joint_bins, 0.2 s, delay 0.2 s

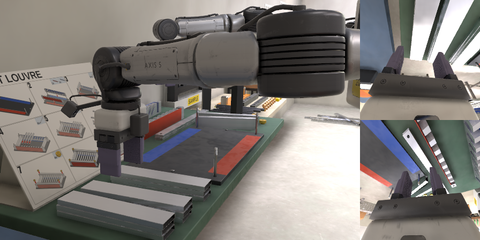R joints 105 53 -109 77 100 -85 -25, 596 -425 188, 0 0 -100, 72 -69 0, 41. L joints 91 36 -98 80 92 -83 22, 616 232 125, -1 0 -100, -36 -93 0, 66. Torso joints 275. Base. Camera 479 914 365, 5 -97 -23, -100 -5 2

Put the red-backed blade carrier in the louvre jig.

115 123 131 108 128 135 86 112 128 128 128 128 128 128 128 179 128 128 128 128
